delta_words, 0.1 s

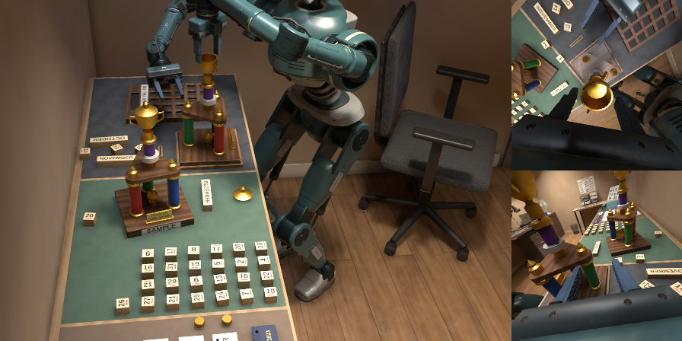R -227 1029 1745, 34 27 -90, -93 1 -36, 54. L -108 853 1694, 0 100 0, 66 0 75, 67. Base. Camera 1202, 2 60 80, 100 -4 0

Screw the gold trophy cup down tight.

R right 0 L down 13 cw 13 B500500500
